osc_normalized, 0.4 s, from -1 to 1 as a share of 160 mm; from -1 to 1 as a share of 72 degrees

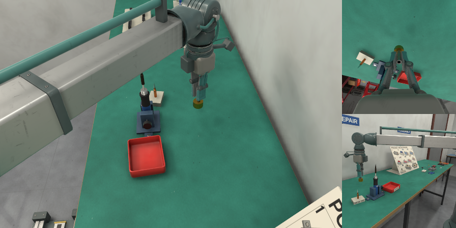R 767 -683 100, 0 0 -100, -88 -47 0, 11. Camera 149 -584 604, 73 -2 -68, -7 -100 -5

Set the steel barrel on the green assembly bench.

[0.001, -0.002, -0.247, 0.001, 0.002, -0.014, 1.00]
